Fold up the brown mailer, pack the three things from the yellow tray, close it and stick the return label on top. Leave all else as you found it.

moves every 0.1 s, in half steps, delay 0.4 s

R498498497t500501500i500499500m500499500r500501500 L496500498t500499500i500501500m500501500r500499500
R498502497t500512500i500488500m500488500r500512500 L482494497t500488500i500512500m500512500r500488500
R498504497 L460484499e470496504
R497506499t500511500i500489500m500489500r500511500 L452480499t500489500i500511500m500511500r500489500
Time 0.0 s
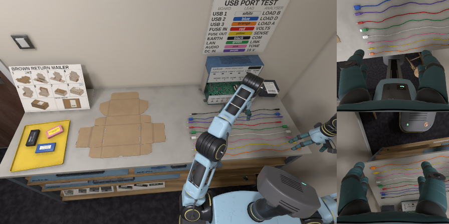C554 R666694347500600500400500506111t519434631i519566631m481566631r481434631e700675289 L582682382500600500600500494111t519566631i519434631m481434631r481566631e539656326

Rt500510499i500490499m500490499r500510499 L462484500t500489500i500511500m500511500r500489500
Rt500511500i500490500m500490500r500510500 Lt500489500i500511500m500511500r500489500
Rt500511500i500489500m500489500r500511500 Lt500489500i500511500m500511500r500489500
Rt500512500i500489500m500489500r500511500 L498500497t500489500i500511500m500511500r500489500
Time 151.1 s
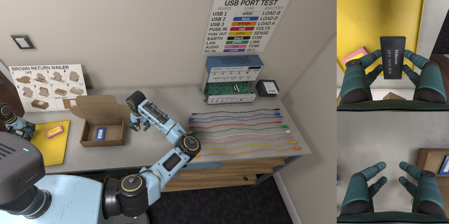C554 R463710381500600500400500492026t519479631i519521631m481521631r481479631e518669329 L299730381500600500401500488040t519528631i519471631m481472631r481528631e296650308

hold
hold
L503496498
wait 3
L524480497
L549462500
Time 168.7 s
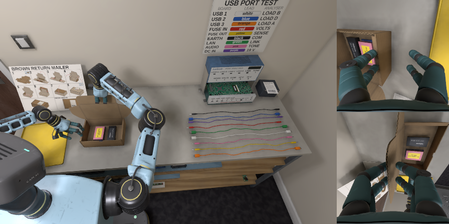C554 R413683407478595523506525403006t519489631i519512631m481512631r481487631e484653349 L368732381538593502408538494064t519540631i519460631m481460631r481540631e306656320

R505522455580498505500t500508495i500486493m500489494r500514493
R507532446587498508500t500516490i500476486m500479487r500527485
R506546445591498507500t500521487i500470481m500473482r500534478e556558465
R505556450594498508500m500477485 Lm500501501
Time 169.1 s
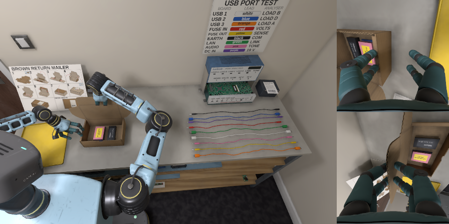C554 R414683405477586545505547412001t519493632i519510632m481507631r481489632e494656346 L368732381538593502408538494064t519540631i519460631m481460631r481540631e306656320

R505568462594498508500m500476484r500532480
R503574475593498506500
R503578486593498506500 Li500502500
R502576496593500506500
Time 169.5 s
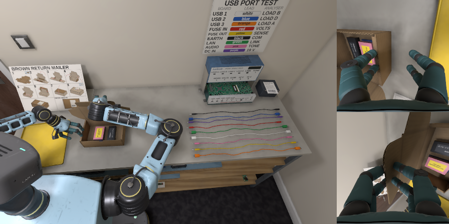C554 R414686398475555580503583444000t519493630i519506629m481503629r481490631e503664341 L367732381538593503408538494064t519540631i519459631m481460631r481540631e306656320

R502572503589500507500t500520489m500473482r500528482 Lm500501500
R501564509579498506500e443562491
R501546506554498504500i500473481r500526484
R501528502530498503500
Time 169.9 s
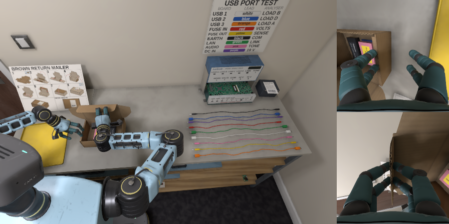C554 R414695395474508596501600492000t519493630i519506630m481505630r481493630e503678336 L368732381538593502408538494064t519540631i519460631m481460632r481540631e306657320

hold
Rm500470479r500524485 Li500502499
R501508502
Lm500501499
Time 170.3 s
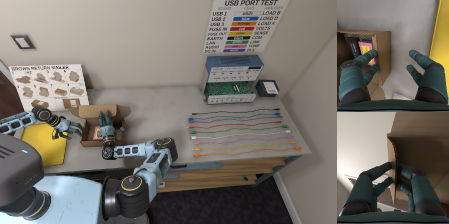C554 R414702396474468591499595533000t518493630i519506630m481507631r481494630e496686335 L368732381538593502408538494064t519540631i519460631m481460631r481540631e306657320

Li500501500
hold
R500500500500500500500
hold
Lm500500501
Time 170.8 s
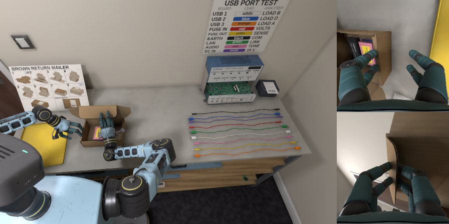C554 R414703395474465590498593536000t518493630i519506630m481507631r481494630e495686335 L368732381538593502408538494063t519540631i519461630m481461631r481540631e306657320

Rt500519490i500472481m500469478r500524486
R500500500500500500500
Li500500501
R500500500
Ri500472480m500469476
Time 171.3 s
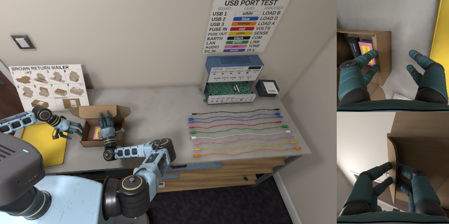C554 R414702395474464590499593537000t518493630i519506630m481507631r481494630e495686335 L368732381538593502408538494063t519540631i519460631m481460631r481540631e306657320

R500502500
R500506500498500501500t500510496i500485492m500483491r500513494 Lt500495500i500510500m500505500r500495500
R501510502494500501500t500501500i500501500m500500501r500501500
R501512502489500502500t500498500i500502500m500502500r500498500 Lt500495500i500505500r500495500
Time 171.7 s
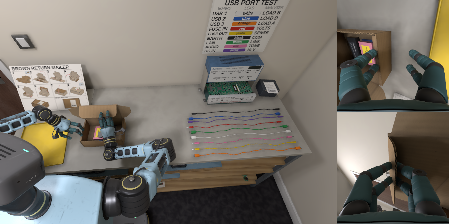C554 R414702395473464589499593537000t518493630i519506630m481507631r481494630e495686335 L368732381538593502408538494064t519540631i519460631m481460631r481540631e306657320

R500508500488500500500t500496500i500504500m500504500r500496500 Lt500495500i500505499m500505499r500495500
R501502497488500500500t500490500i500512500m500511499r500490500 Lt500495500m500505499r500495500
R501498497490500499500t500478499i500522500m500522500r500477499 Lt500495500i500505500m500505500r500495500
R503498489493500500500t500477498m500519500r500476498 Lt500497500i500505500m500505500
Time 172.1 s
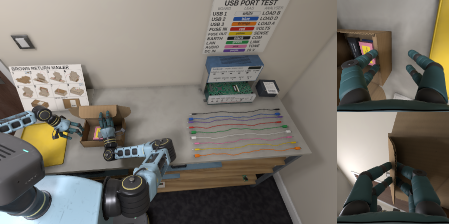C554 R414702395473464590499593537000t518492630i519506631m481507631r481493630e495686335 L368732381538593502408538494058t519537631i519462632m481462631r481537631e306656320

R507504477t500480498i500513500r500480497
R513510459497500499500t500497500i500506500r500488498 Lm500505500
R516516450t500505501r500495499 Li500501500m500501500
R517516447r500499500 Lt500495499i500508499m500508499r500493499
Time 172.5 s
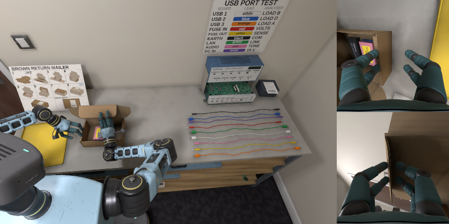C554 R414703395473470592498595531021t519479631i519517631m481517631r481481632e497686334 L368732381538593502408538494052t519531631i519463631m481464631r481532631e306656320

R515514448t500506500i500489498m500489498r500510500 Lt500489498i500518497m500518497r500483496
R528512462496500500500t500513497i500477493m500476493r500525497 L499488498501502502500t500483495i500528493m500528493r500474492
R550508481485498502500t500520495i500467487m500467487r500536492e550478486 L497462499501504502500t500504501i500505500m500504500r500505501
R585504504469496503500t500501501i500509502m500508502r500502502 L490436504510520501500t500510502m500497502
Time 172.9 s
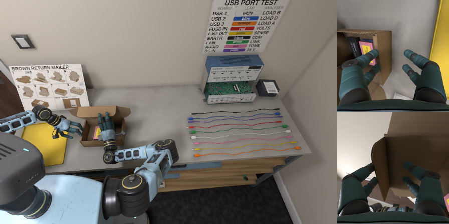C554 R416705389473472592498596528047t519466631i519529631m481530631r481460629e500687332 L368732381538593502408538494050t519530631i519463631m481464631r481530631e306656320

R620500520453494503500t500493502i500519505m500519505 L482418509523544500500i500489503m500489503
R640488529435492505500t500489503 L475414513535564500500
R637470536416490505500 L471422513539574499500
R617454538404488508500 L469430514540574501500i500499500m500499500
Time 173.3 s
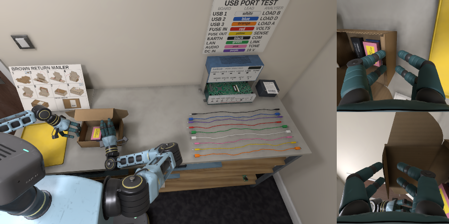C554 R419707383473475593498597525018t519477629i519511626m481511626r481480628e503687330 L368730381538593502407538495021t519518628i519480628m481481628r481513627e305656320

R586446534406486508500 L472442515535566500500e489484490
R560444529415488510500 L475452513531558500500
R545444527422488510500 L479456511526550500500
R537446529424488509500 L480458510526548500500
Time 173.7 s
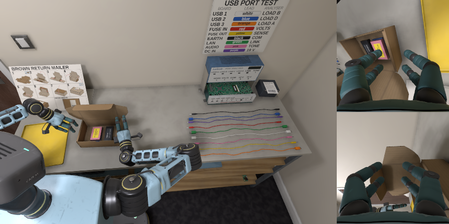C554 R439707388469505595496600494041t518470631i519528631m481528631r481472631e524672321 L364717383539592506411536527043t519530631i519470631m481470631r481529631e302653316

R528450534421488509500 L479456511526550500500
R519456538416488509500 L479454511528554499500
R509462541409486509500 L477452512531556500500
R493474546400484510500 L473446514535564500500
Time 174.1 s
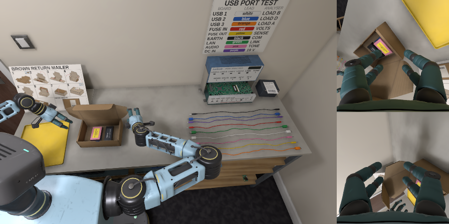C554 R452700394463547580494585447043t518470631i519530631m481530631r481470631e535654310 L360709386542591508426528561043t519530631i519470631m481470631r481529631e301650314

R478482551394482511500 L470440521539572499500
R460502541416484509500 L484452535537570499500
R448522530449490508500 L507474557531560500500e539500549
R458526516 L528500565521540499500e552502562
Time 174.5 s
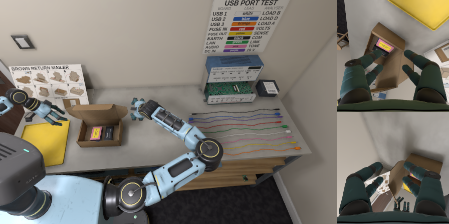C554 R457694400456578545495548412043t518470631i519530631m481530631r481470631e529645320 L357701388545589510451516586043t519530631i519470631m481470631r481529631e300650313

R478520506 L540516562
L533518543
L521512522
R500500496
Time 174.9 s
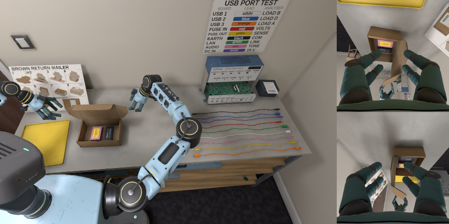C554 R451695407450586505502507400043t518470631i519530631m481530631r481470631e514645336 L355694395549587509485498599043t519530631i519470631m481470631r481529631e304649318

hold
hold
hold
hold
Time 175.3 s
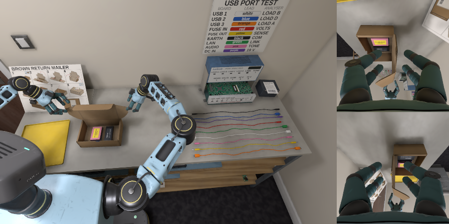C554 R450697407449586504501505400043t518470631i519530631m481530631r481470631e513646337 L360696402550586509491495599043t519530631i519470631m481470631r481529631e309650323

R487502498497500499500t500504500i500497500m500496500r500504500 L491502501498502501500t500497500i500503500m500504500r500497500
R472506501494498499500t500505500i500495500m500495500r500505500 L483508506496504500500t500495500i500505500m500505500r500495500
R458522500493498500500t500505500m500495500r500505500 L486524508493506500500m500505500
R452540502494498499500t500505500i500495500m500495500r500505500 L500542507t500495500i500505500m500505500r500495500
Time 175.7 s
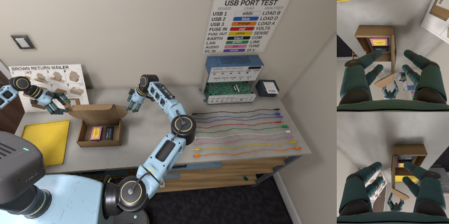C554 R449697407449586504501506400043t518470631i519530631m481530631r481470631e513646337 L359697402550586509491495599043t519530631i519470631m481470631r481529631e309650323

R455552499t500505500i500495500m500495500r500505500 L517552504t500495500i500505500m500505500r500495500
R461554498t500505500i500495500m500495500r500505500 L524552501i500505500m500505500r500495500
R472544496t500505500i500495500m500495500r500505500 L525542499t500496500i500505500m500505500r500495500
R481532495500502500500t500505500i500495500m500495500r500505500e483508510 L520530497t500496500i500505500m500505500r500495500
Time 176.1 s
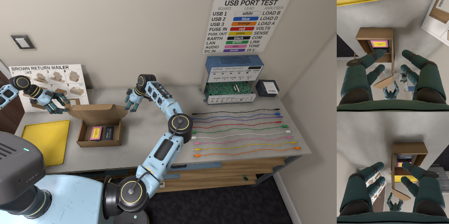C554 R445698408450586501502503400035t518475631i519526631m481526631r481475631e510646339 L358699403550586506493498600035t519525631i519474631m481474631r481525631e311651325

R490518492501510502500t500505500i500495500m500495500r500505500 L512518493502492499500t500496500i500505500m500505500r500495500
R496508486502522503500t500505500i500495500m500495500r500505500 L508510486502480499500t500496500i500505500m500505500r500495500e479500480
R500504477506542506500t500505500i500495500m500495500r500505500 L504504476505458497500t500496500i500505500m500505500r500495500e452492459
R497502464508562509500t500505500i500495500m500495500r500505500 L507502465507436493500t500496500i500505500m500505500r500495500
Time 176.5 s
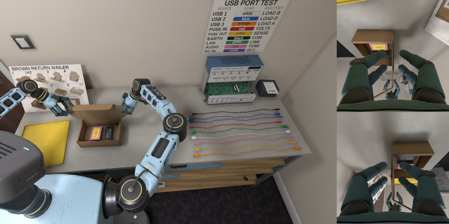C554 R439707408450587500502502400023t518481631i519520631m481520631r481480631e506650341 L361707404550586505494499600024t519520631i519479631m481480631r481520631e313654327

R492504453510582513500t500503500i500495500m500495500r500505500 L512504455512416488500t500496500i500505500m500505500r500495500
R486504447512594516500t500499500i500495500m500495500r500505500 L520504448515404486500t500496500i500505500m500505500r500495500
R477506444513598518500i500495500m500499500r500505500e540484466 L529506447517398482500t500501500i500505500m500505500r500495500
R469508446515600521500i500495500r500505500e519512486 L537506449519398481500i500505500m500500499r500495500
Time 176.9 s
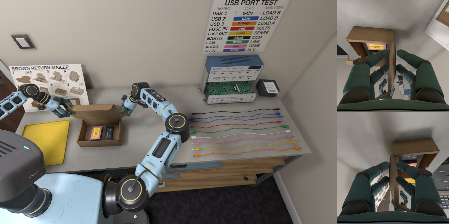C554 R438709406450586512484504401010t518487631i519514631m481514631r481486631e511648338 L362709402549586515475497597013t519515631i519486631m481486631r481514631e307654321

R462508453516602523500i500495500r500505500e495540508 L545508456520396479500i500505500m500500499r500495500
R457506461519606523500t500503499i500499499m500497499r500502499 L552508463521394477500i500505500r500496500
R456504471522608524500t500508497i500494497m500491496r500507496 L552508473524394478500t500494498i500504498m500508498r500496498
R456502478524604523500t500512495i500489494m500484493r500512493e405550563 L551502483525396480500t500489496i500509495m500514495r500490494e561550568
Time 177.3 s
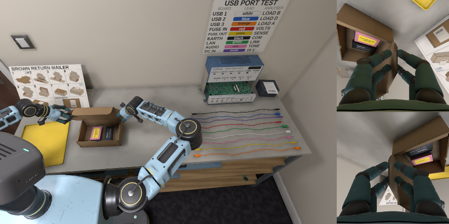C554 R436710398458580542436508423008t518484632i519508631m481511631r481492631e519646332 L365710395537580547429492570009t519517632i519491631m481489632r481508631e297653310

R458500486521590520500t500513495i500487493m500484493r500516492 L545500489525410483500t500487495i500512492m500518492r500484490
R464500487519574516500t500509496m500485493r500516491 L537500491520424487500t500491497i500510494m500515493r500483491
R477508481523550511500 L527506486525450492500r500482491
R487518475533528508500m500488494r500515492 L516516476533472496500m500512494r500483492
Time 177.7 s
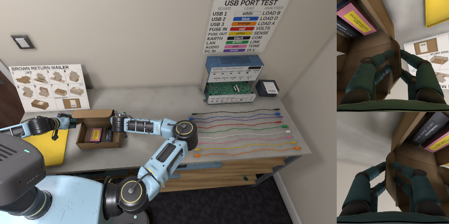C554 R430712394482571568405504470000t519488630i519503629m481509630r481494631e512654337 L371712390511571569402496519001t519514630i519497629m481492630r481507631e301659314

R497530464543508504500t500507498r500516492 L508530467543492502500t500494498r500483491
R503538458550498502500 L504538460550502505500
R505546459551492499500e479548496 L501546460551508506500
R506550461550490497500 L499548461549510507500
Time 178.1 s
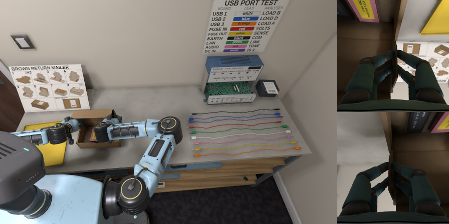C554 R426712392500563577400498502000t519489630i519503629m481507630r481492631e501658343 L375712389491563577401502487000t519512630i519497629m481494630r481508631e309664321

R506546468542490495500i500489494r500517491 L499546468541510510500
R506540475533492496500 L500540474531508509500
R504528483 L501528483519506507500
R504518491510498496500
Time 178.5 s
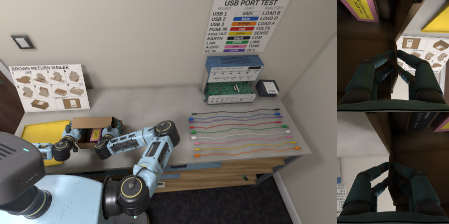C554 R427717387499541591400496501000t519489630i519503629m481507630r481492631e498665343 L375717384491541591401504488000t519512630i519497629m481495630r481508631e310671319

Ri500487493m500489495 Li500511494r500482491
Ri500486492
hold
Rt500505498 Li500512493
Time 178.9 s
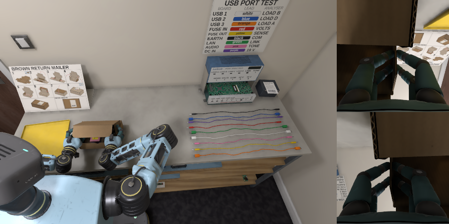C554 R427722384495524597400497496000t519490630i519504629m481506630r481493631e495671342 L375722381494524597400502493000t519511630i519497629m481495629r481509631e310677316

L502498499500500500500t500495498
Rm500490495
hold
hold
hold
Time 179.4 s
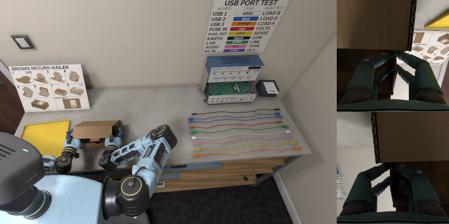C554 R427723383495523597400498495000t519490630i519504630m481506630r481493631e495672342 L375723380494523597400502494000t519511630i519497629m481495629r481509631e310678316

L500502500t500497499i500506497m500506498r500490496
Ri500485491 L500504500498498504500t500499500i500499500m500499500r500499500
L500504500496498505500t500502500i500498500m500498500r500502500
Rm500490496 Lt500504500i500496500m500496500r500504500
Lt500511500i500485500m500486500r500513499
Lt500520500i500477501m500478501r500523499
Lt500514500i500479501r500518499
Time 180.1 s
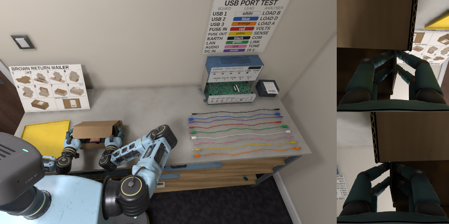C554 R427723383495523597400498495000t519490630i519504630m481506630r481493631e495672342 L376723380495523597400503494000t519512630i519496629m481494630r481510631e310678316

Lt500507500i500486501r500510500
Lm500494500
Ri500484490
hold
